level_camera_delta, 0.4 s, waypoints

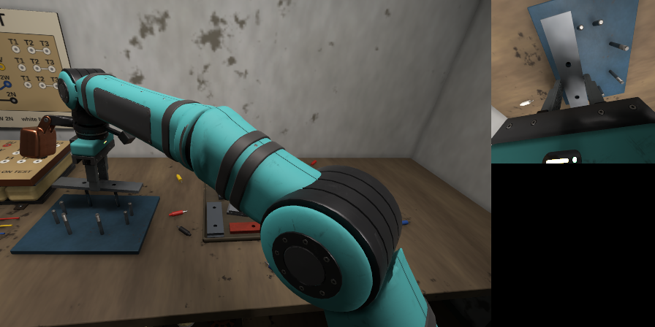R -338 371 533, -6 100 -6, 7 -5 -100, 40. Camera 465, 3 48 87, 100 -7 0

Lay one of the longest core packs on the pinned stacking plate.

R501525501500500500490
